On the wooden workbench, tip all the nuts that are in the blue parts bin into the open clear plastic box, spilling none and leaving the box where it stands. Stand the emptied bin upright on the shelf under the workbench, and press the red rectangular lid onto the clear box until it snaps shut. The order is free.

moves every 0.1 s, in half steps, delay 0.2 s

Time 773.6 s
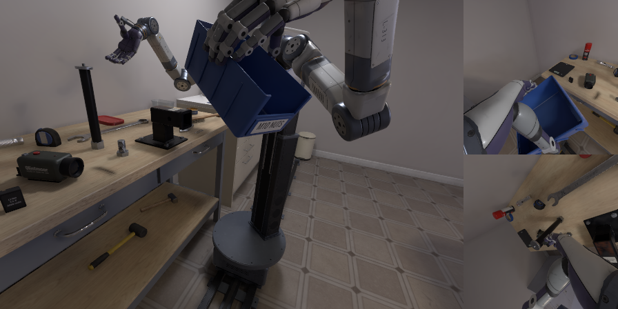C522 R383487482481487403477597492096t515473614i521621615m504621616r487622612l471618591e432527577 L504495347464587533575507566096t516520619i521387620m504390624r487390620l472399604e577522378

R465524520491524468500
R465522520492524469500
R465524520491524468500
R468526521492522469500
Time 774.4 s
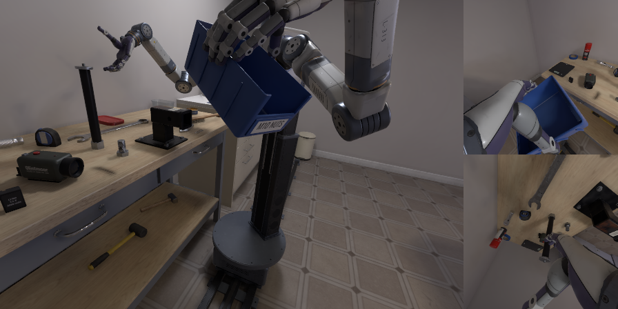C522 R368497490446492416517597480096t515473614i521621615m504621616r487622612l471618591e434530576 L504495347464587533575507566096t516520620i521387620m504390624r487390620l472399604e577522378

R471528521492524469500
R471528521490524471500
R472528523490524471500 Li500522506r501513504
R474530522490526471500
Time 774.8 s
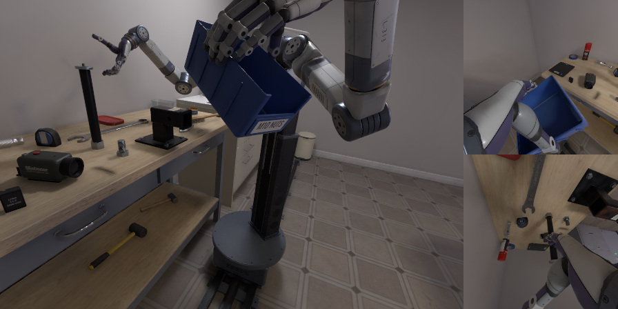C522 R361503495432501427533589470096t515473614i521621615m504621616r487622612l471618591e434531575 L504495347464587533575507566096t516520620i521387620m504390624r487390620l472399604e577522378

R473530525490526471500
R475530524490526471500 Lr501515504
R475532524490526471500
R477532523490526471500
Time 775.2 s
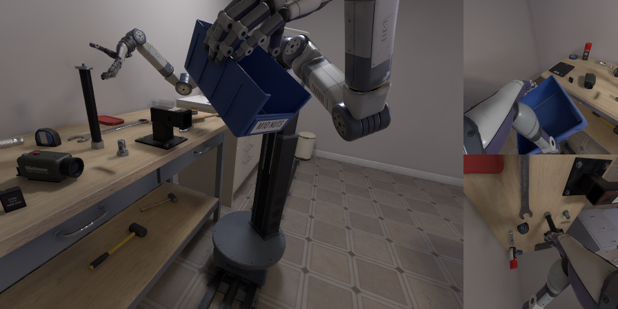C522 R355510500421511440544578457096t515473614i521621615m504621616r487622612l471618591e434532574 L504495347464587533575507566096t516520620i521387620m504390624r488389620l472399604e577522378

R478532524490526471500
R476532525490526471500
R479532526490526471500
R479532526490526471500
